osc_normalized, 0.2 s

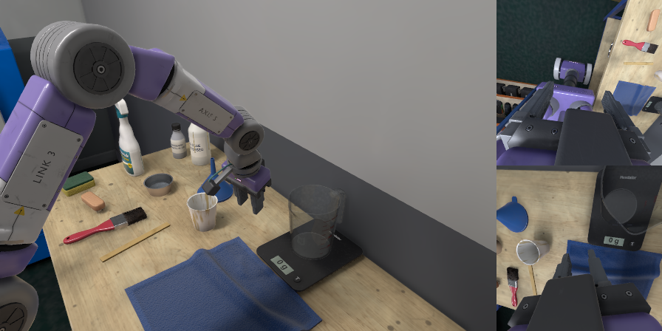R 163 -670 164, 21 -22 -95, -94 -30 -14, 34. L 361 -45 453, 0 0 -100, 0 -100 0, 94. Camera -407 -296 657, 72 -47 -50, -56 -83 -3

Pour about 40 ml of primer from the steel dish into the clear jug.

[0.264, 0.068, 0.037, 0.047, -0.048, -0.115, 0.28, 0.000, 0.000, 0.000, 0.000, 0.000, 0.000, -1.00]
